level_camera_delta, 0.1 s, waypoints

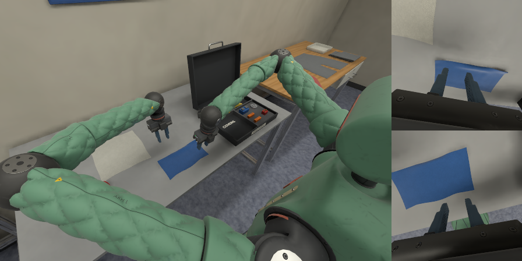R 60 655 582, -9 99 12, 81 1 59, 36. L -142 656 627, 13 98 -13, 81 -3 59, 36. Base. Camera 772, 3 69 72, 100 -4 0

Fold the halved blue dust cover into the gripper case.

R485500484500498501500 L523498504499499501500 B500499500
